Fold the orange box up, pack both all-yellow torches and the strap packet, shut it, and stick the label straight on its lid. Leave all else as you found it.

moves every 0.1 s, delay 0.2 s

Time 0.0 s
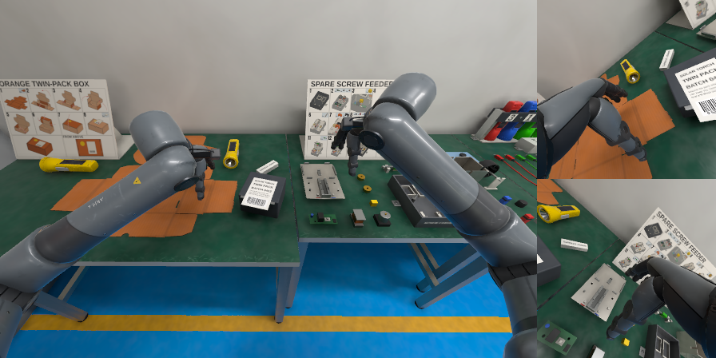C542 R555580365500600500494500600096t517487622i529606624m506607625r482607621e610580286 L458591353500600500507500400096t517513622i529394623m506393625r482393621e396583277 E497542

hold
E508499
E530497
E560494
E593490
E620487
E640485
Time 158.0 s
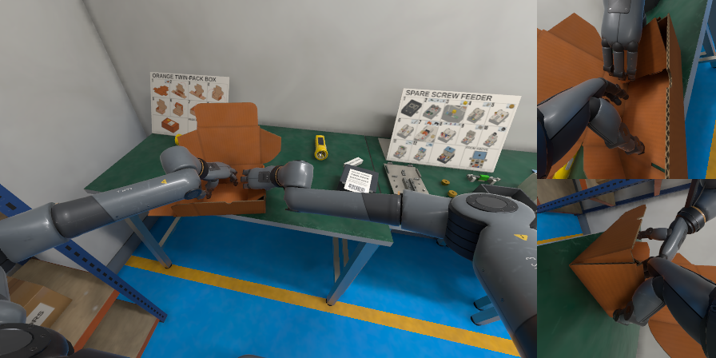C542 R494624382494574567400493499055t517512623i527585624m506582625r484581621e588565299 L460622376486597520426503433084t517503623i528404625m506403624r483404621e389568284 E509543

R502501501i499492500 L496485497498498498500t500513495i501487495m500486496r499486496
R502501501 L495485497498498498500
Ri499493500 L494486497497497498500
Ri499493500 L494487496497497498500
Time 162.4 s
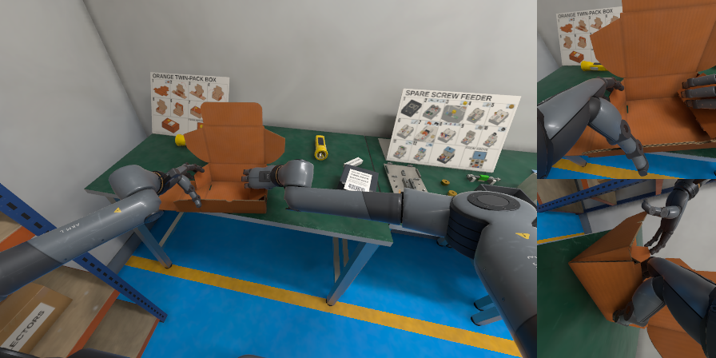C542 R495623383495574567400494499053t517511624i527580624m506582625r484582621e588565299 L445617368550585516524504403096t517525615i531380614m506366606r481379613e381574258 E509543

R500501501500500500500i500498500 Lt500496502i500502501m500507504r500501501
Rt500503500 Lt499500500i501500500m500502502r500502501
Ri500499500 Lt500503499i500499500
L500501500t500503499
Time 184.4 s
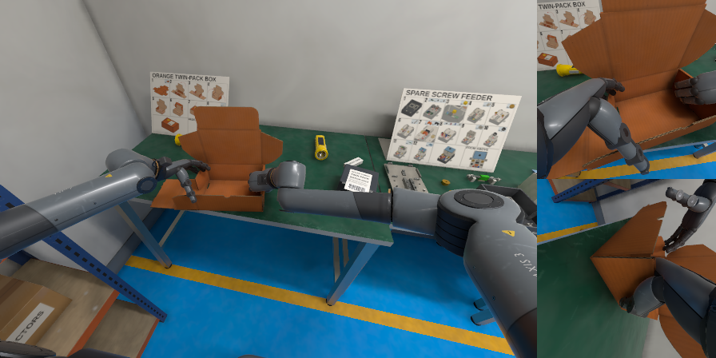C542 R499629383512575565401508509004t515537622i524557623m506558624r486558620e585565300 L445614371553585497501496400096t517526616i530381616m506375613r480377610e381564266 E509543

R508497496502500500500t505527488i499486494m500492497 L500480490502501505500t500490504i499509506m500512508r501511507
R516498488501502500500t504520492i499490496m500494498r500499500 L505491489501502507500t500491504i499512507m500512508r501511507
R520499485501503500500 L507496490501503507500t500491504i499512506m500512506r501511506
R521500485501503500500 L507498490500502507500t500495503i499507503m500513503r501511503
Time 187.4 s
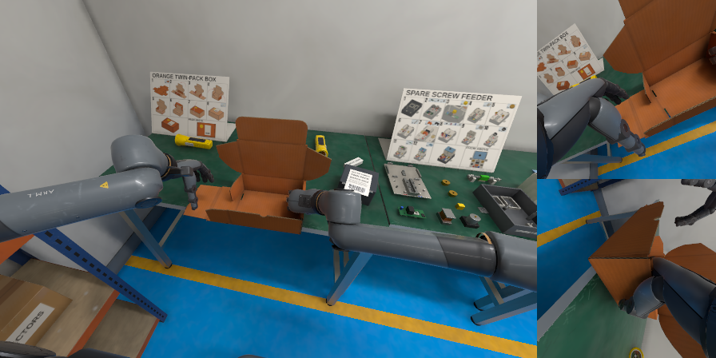C542 R531627360522574564403509524012t515533623i525561624m506562624r486562620e615566277 L453604353515599496489498401091t517507624i528400625m506399624r483399621e380547264 E509543

Ri500504501m500504501
hold
Rm500501500r500501500
R500499500
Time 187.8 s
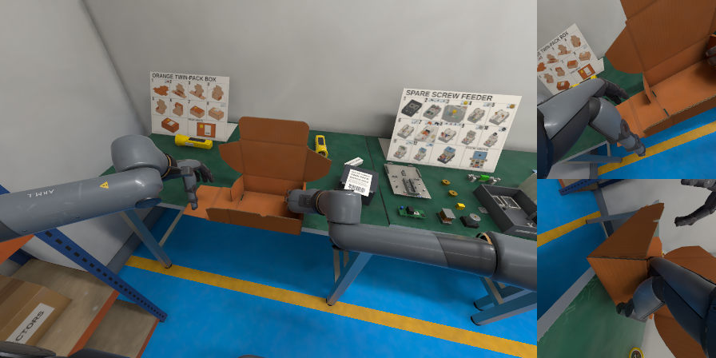C542 R531627360522574564403509524027t516525624i525568625m506569625r485569621e615566277 L453604353515599496489498401091t517507624i528400625m506399624r483399621e380547265 E509543

R500491500
R500482500i500501500
R501479500
R500478499499500500500t500498500i500502500m500502500r500502500 L500501500
R499477499493503505500t500493500i501507500m500507500r499507500 L501504501500499500500
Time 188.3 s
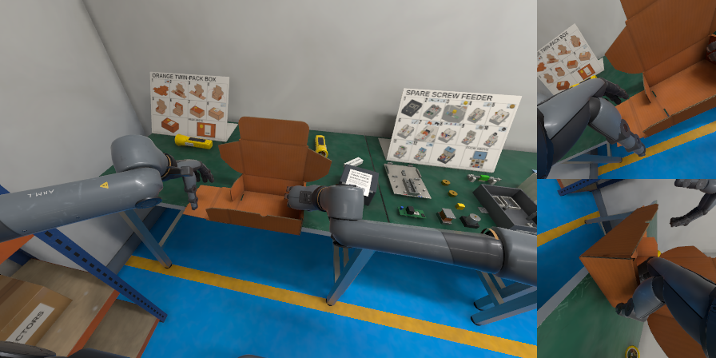C542 R531621360522574564403509524028t516525624i526569625m506569624r485569621e616562278 L453604353515599496489498401091t517507624i528400625m506399624r483399621e380547265 E509543

R497477498487507510500t500498500i500501500m500502500r500502500 L503508502500498500500
R490480499485509512500t500494500i500505500m500505500r500505500 L504511503500498500500
R483484501486510511500t500491500i501509500m500509500r499509500 L504511503500498500500
R476490503487511509500t500488500i501512500m500512500r499512500 L503511501500498500500
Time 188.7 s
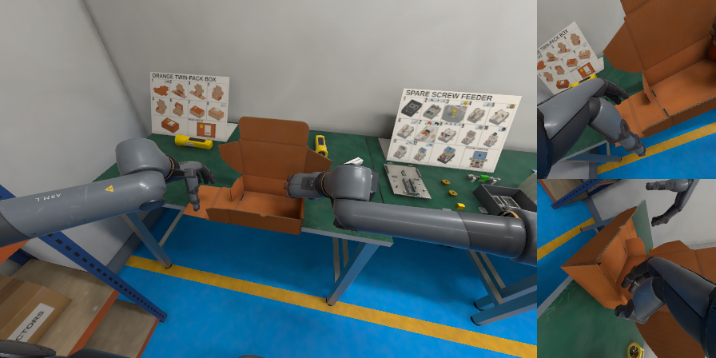C542 R529611359517585550405501531036t516521624i526573625m506573624r485573621e616554280 L454607354514599496492498400091t517507624i528400625m506399624r483399621e380552266 E509543

R471496504488512508500t501500500i500499500m500499500r500499500e480500522 L503510500
R473505505490514507500t500499500i500501500m500501500r500501500e479509520 L502511500
R478512506493517505500t500495500i501505500m500505500r500505500e479517517 L501511500
R484520506495519504500t500489500i501511500m500511500r499511500 L501510500
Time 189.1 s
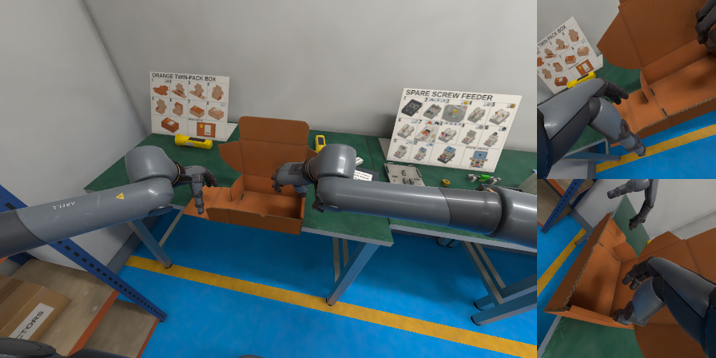C542 R518610360514594530413497549048t517514624i526579625m506579624r485579621e608555288 L455611354514599496493497400091t517507624i528400625m506399624r483399621e381558268 E509543

R489527506496519504500 L501510500
R493530505498514503500 L501510500
R496532503499508501500 L501511500
R498529501500504500500 L501510499
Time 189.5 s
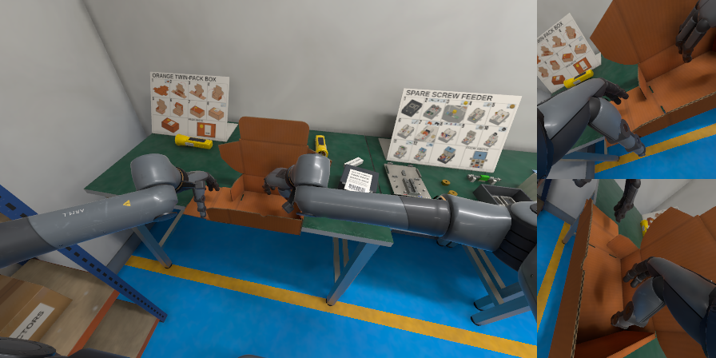C542 R512621362515597520429497570069t517504624i527589625m506589624r484590621e600565292 L455616354514599497493497400091t517507624i528400625m506399624r483399621e381561268 E509543

R499525500 L501510499
R500519500 L502511499
R500514500 L502510501
R501511499t501500500 L503508511
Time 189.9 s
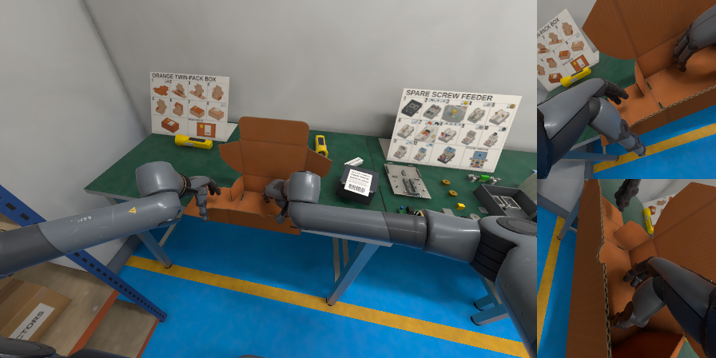C542 R511632363515597519431496572071t516502624i527589625m506590624r484590621e598572292 L456622354515599497493497400091t517507624i528400625m506399624r483399621e381565268 E509543

Rt501505500i500498500m500499500 L506506523
Rt501509500i500495500m500498500 L510504528
Rt502511501i500495500m500497500 L513502526
Rt502510501i500496500m500499500 L518501517
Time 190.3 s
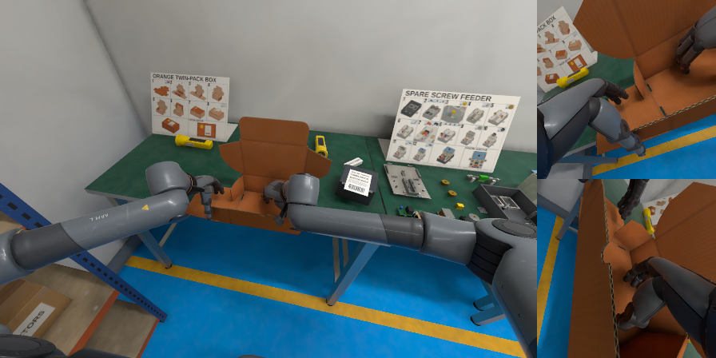C542 R511632363516597520431496573071t515502623i527589625m506589624r484590621e597573292 L459624363515599496493497400092t517508623i528400625m506399624r483400621e385572274 E509543

Rt502508501i500497500 L524501508t500502499i500497500m500497500r500497500
Rt502506500i500498500m500501500 L527500503t501503499
Rt502505500 L529500500
Rt502504500i500499500m500501500 L528501498t502507497i500495498m500494499r499494499
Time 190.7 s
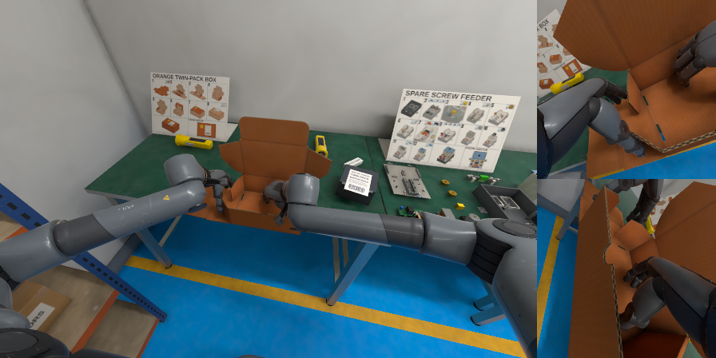C542 R511632363516597520432496573070t515502623i527589624m506588624r484590621e597573292 L468624366515599497493497400096t516509623i529397624m506397624r482397621e391578282 E509543

Rm500501500 L527501497t502507498e513508513
Rt502504501 L526501496t505508498i501494498
Rm500501500 L525501496i501495498m500499500
Ri500502501 L521501497t506506498
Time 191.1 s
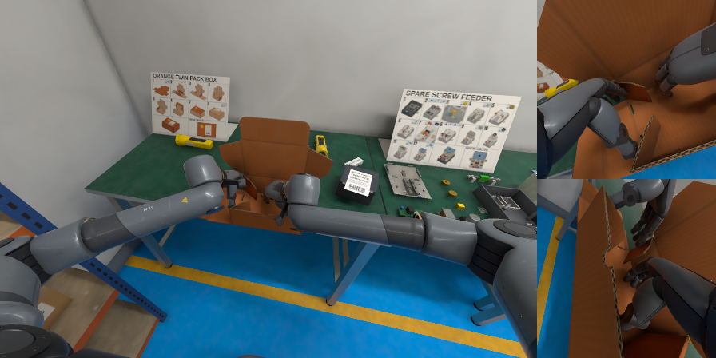C542 R511632363515597520431496573070t515502623i527587624m506589624r484590621e598573292 L480624365514599497493498400096t515514621i529393623m506391624r482392620e397582287 E509543

L517501499i500496498
Rt502502500 L511502499t503504498
hold
Li500498499m500498500
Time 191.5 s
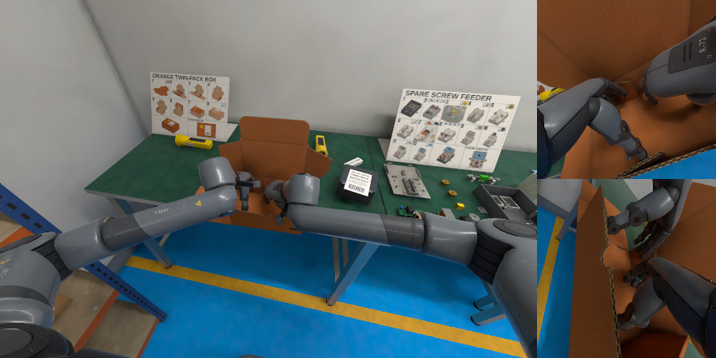C542 R511632363515597520431496572070t515502623i527587625m506589624r484590621e598573292 L485624364514599497493498400096t518514621i529392622m506393624r482392620e401585290 E509543

Lt501512495
Lt499509496i500504501m500501500
Lt499501499i500508502m500504500
Lt499496501i499510503m500505500
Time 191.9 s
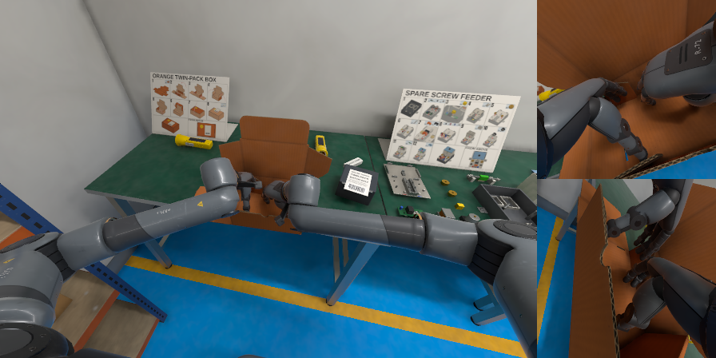C542 R511632363515597520431495572070t515502623i527587625m506589624r484590621e598573292 L486624364514599497493498400096t518516621i529393622m506393624r482392620e401585290 E509543

Lt499495502i500508503
Ri500502500 Lt500492502
Lt500490502
Lt500491502i500498500m500498500
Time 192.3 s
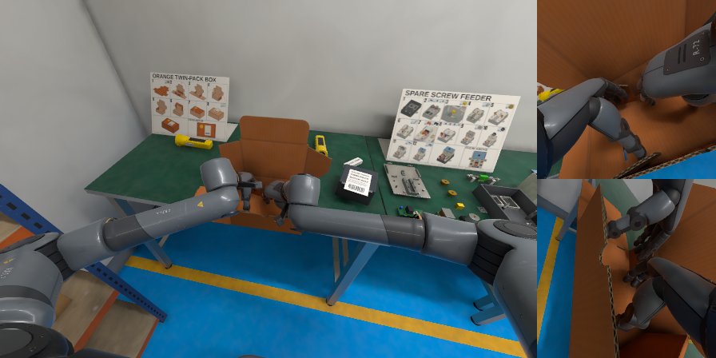C542 R511632363515597520431495572070t515502623i527587625m506589624r484590621e598573292 L486624364514599497493498400090t517507624i528403626m506398624r482392620e401585291 E509543

Lt500496501i501497499m500497500
Lt500503500i501495499m500496500
Lt500506499i501495499m500496500
Lt500508498m500496499
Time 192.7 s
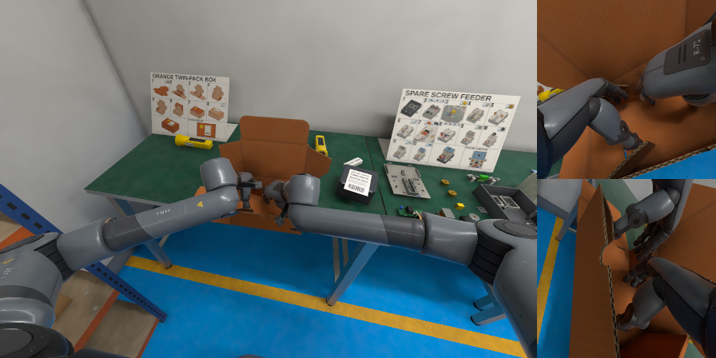C542 R511632363515597520431496572070t515502623i527588625m506589624r484590621e597573292 L486624364514599497493498400087t517501625i528400625m506397625r482392620e401585290 E509543

Lt500507498i500497499
Lt500506498m500497499
Lt500505498i500496498
Lt500504499
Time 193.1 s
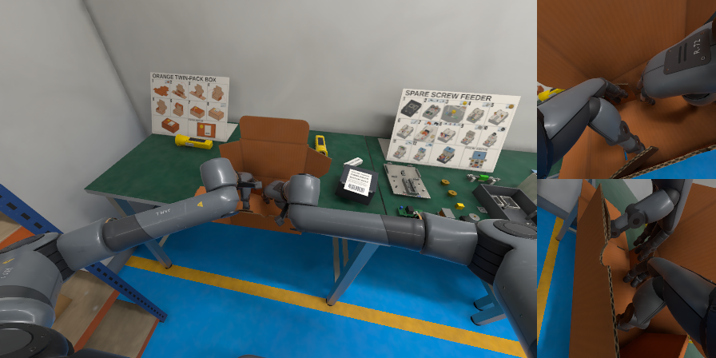C542 R511632363515597520431496572070t515502623i527588625m506589624r484590621e597573292 L486624364514599497493498400096t517508623i529396624m506395624r482392620e401585290 E509543

hold
Lt500503499
hold
hold
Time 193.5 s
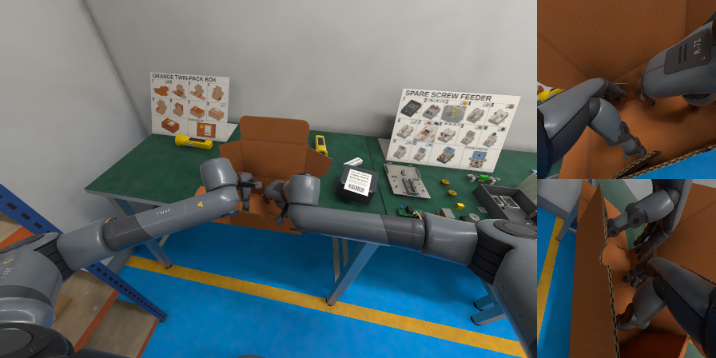C542 R511632363515597520431496572070t515502623i527587625m506589624r484590621e597573292 L486624364514599497493498400096t517511622i529397624m506394624r482392620e401585290 E509543

hold
L481502504t500503499i501495498m500497499
L462502505500501501500t500501500i500496499m500498500r500501501
L452500504501501505500t500502500
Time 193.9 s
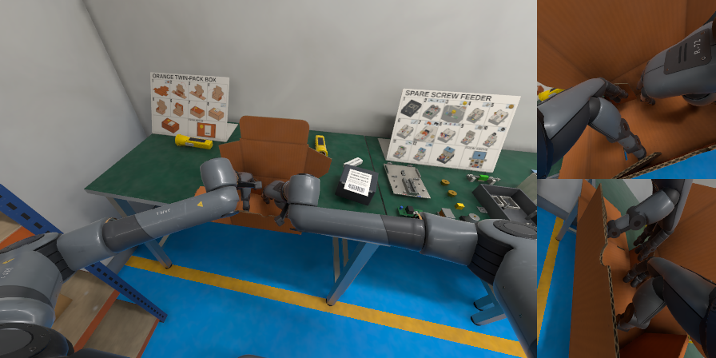C542 R511632363515597520431496572069t515503623i527588625m506589624r484590621e597573292 L482624364514599497493498400096t517512622i529397624m506393624r482392620e399584289 E509543

L450498502502501509500t500494502i500502501m500502501r500502501
L455498497503505510500t500493502m500505501r501505500e476471480
L462499490505510510500i500503501r500505500e476467476
L470502482507516511500i500504500m500505500r500505500
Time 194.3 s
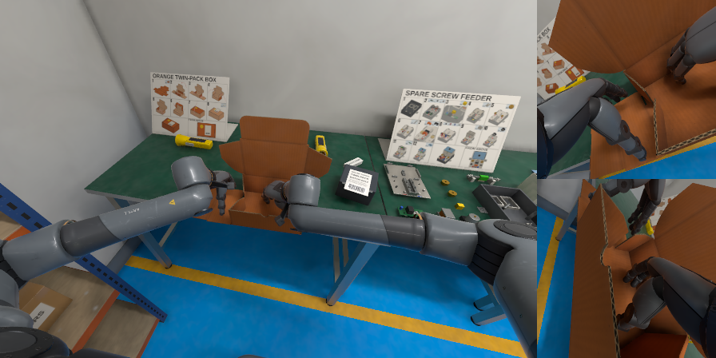C542 R511632363515597520431496572070t515502623i527587625m506589624r484590621e598573292 L462623363504600500489500401096t517509623i529397624m506394625r482394621e388574280 E509543

L478505474508522511500m500504500r500504500
L482507470508525510500m500499500
L483507470509524509500t500494501i500502501m500501500r500505500
L487508473509521508500t500499500i500503500m500502500r500502500
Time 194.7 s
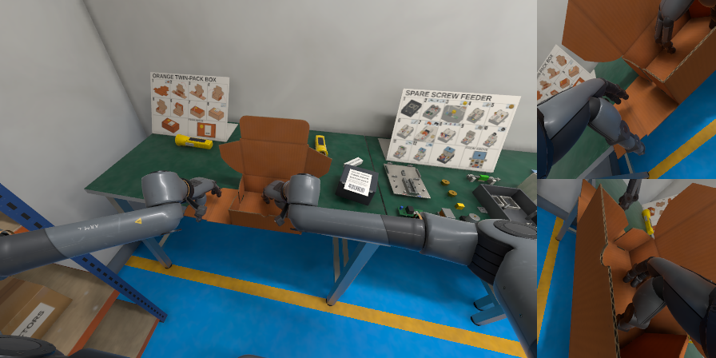C542 R511632363515597520431496572070t515502623i527587625m506589624r484590621e598573292 L449624351488598516455509411090t517506624i528401625m506398625r483400621e380557266 E509543

L490510476508519507500t500497500i500505500m500509500r500505500e500459486
L492511477508517506500t500499499m500505500r500505500e503465491
L496515476509516504500i500503500m500505500e500486487
L499518476509515503500t500497500m500503500e494514476
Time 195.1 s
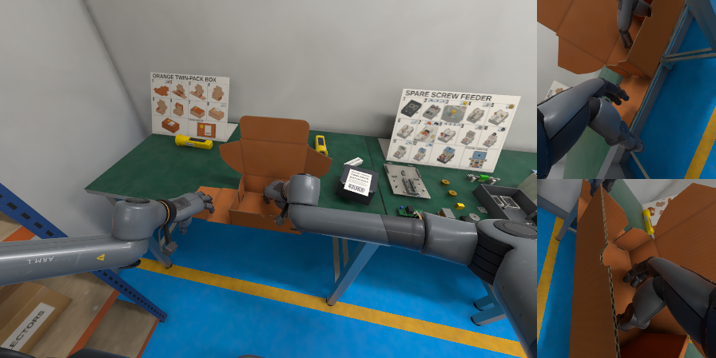C542 R511632363515597520431496572070t515502623i527587625m506589624r484590621e597573292 L446628340485593533430514429080t517502624i528406625m506404625r483406621e379540259 E509543

L497521477510514503500i500503500m500502500r500505500e491535463
Re499504499 L498528481511512503500t500498500m500502500r500503500e494554456
Re500499500 L502538486509510502500t500493500i500504500m500505500r500505500
L508540498505506501500t500497500i500505500r500505500
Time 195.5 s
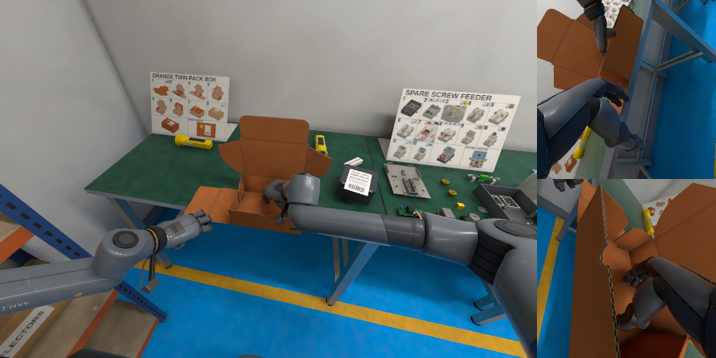C542 R511631363515597520431496572070t515502623i527588625m506589624r484590621e598573292 L446638331489586550417520447075t517499624i528409625m506407625r484410621e377553244 E509543

L510537510t500497500m500505500
L510528519t500497500i500504500m500505500
L508520522
L506516523t500497500m500502500
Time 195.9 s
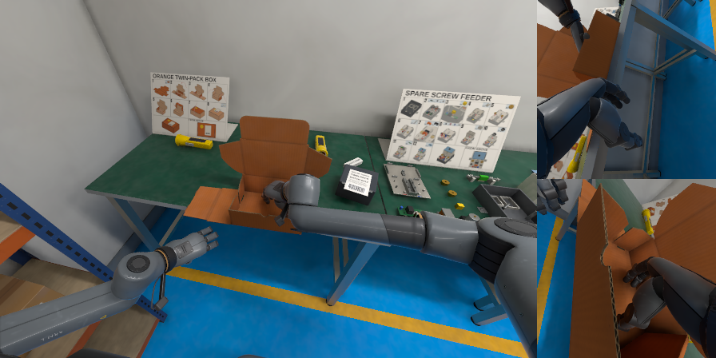C542 R511632363515597520431496572070t515502623i527588625m506589624r484590621e598572292 L449651334490584553415521451065t517495624i527414625m506413625r484415621e380573243 E509543

L504512521t500498500i500502500m500501500
L496499514t500491500i500506500m500503500
L489486507t499500500i500501500m500501500
L488480503500500499500t500501500i500498500m500499500
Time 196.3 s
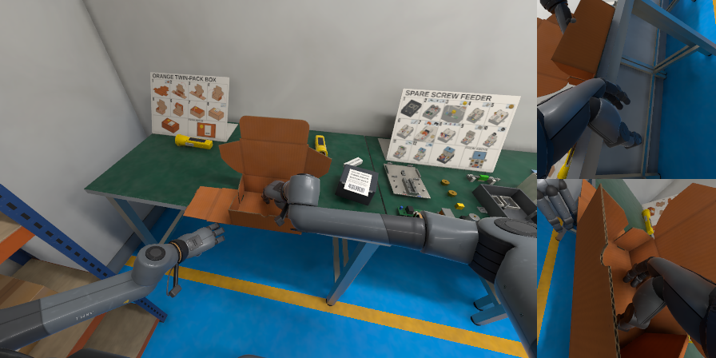C542 R511632363515597520431495572070t515502623i527587625m506589624r484590621e598572292 L450655342490585552415521451058t517491624i527417625m506416625r484415621e381578249 E509543

L492477503501500497500
L497476503502500496500
L501477502502500496500r500499500
L501487502
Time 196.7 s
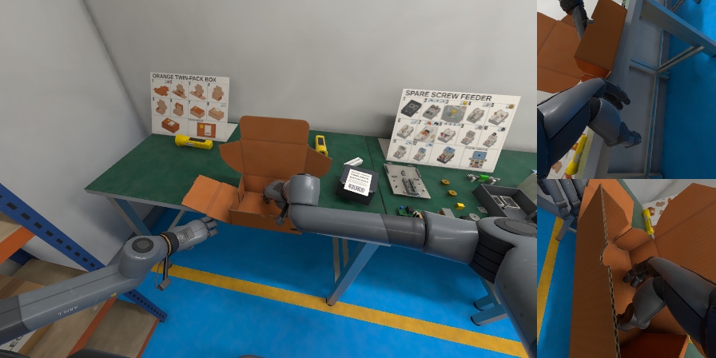C542 R511632363515597520431496573070t515502623i527587625m506589624r484590621e598572292 L447645343493584554416524451060t517491624i527415625m506415625r484416621e379572245 E509543

L501497502
hold
Lr500498500
L501499501500500499500
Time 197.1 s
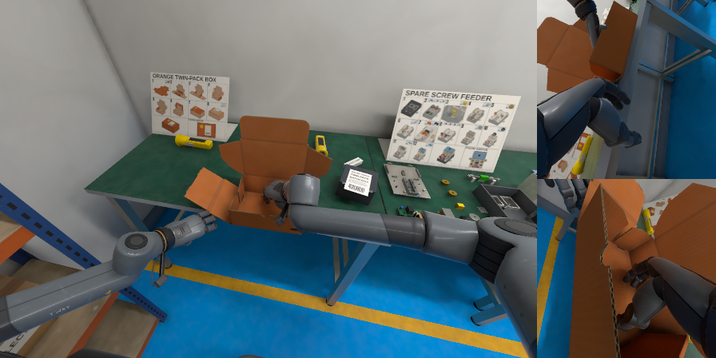C542 R511632363515597520431495573070t515502623i527587625m506589624r484590621e598572292 L447641343495584555417527452060t517491624i527415625m506415625r484416621e379571244 E509543

L506493501502500497500
L511487501503501496500
L514485501503501495500r500501500
L514486503502501496500r500501500
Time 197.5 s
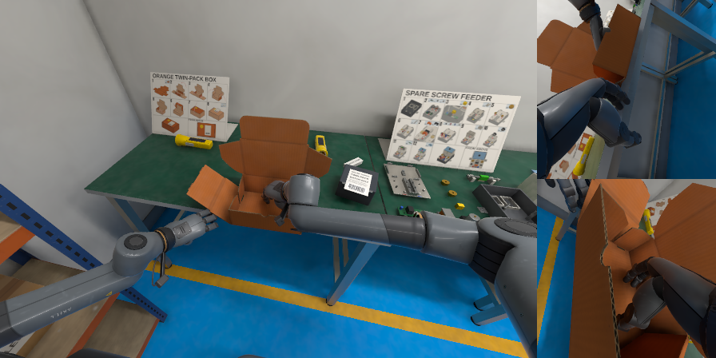C542 R511632363515597520431495572070t515502623i527587625m506589624r484590621e598572292 L450638343498582557417531453059t517491624i527415625m506416625r484414621e380573242 E509543

L503486512499504501500
L494484521497508506500
L492484526497510506500
L494485528498510504500t500499500i500501500m500500499r500502500
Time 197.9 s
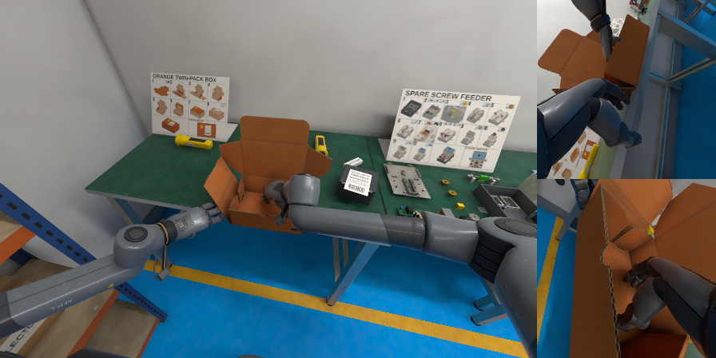C542 R511632363515597520431496572070t515502623i527587625m506589624r484590621e598572292 L451630349501583556413529460060t517491624i527415625m506416625r484415621e378567248 E509543

L498484526498510502500t500496500i500502500m500502500
L500481523499510501500t500489499i500506499m500504499e502493518
L502476517500509501500t500483498i499510499m500505499e502491514
L503473512500509502500t500503500i500499500m500498500e501486510
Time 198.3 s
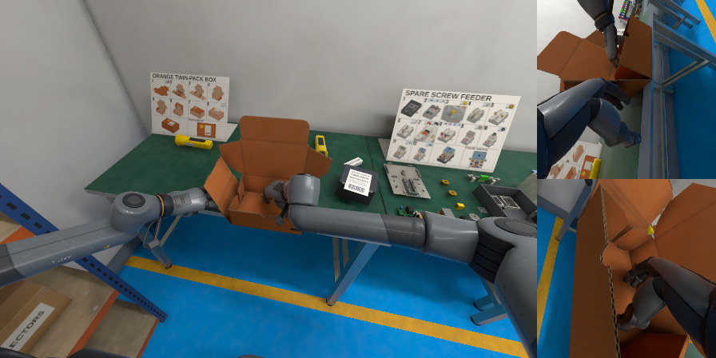C542 R511631363515597520431495572070t515502623i527587625m506589624r484590621e598572292 L450624358507584554408526472053t517487624i527418625m506418624r484416621e378560259 E509543

L504471510499508502500
L506472509499508501500m500494501
L511475508499510500500
L516478508499512499500t500501499
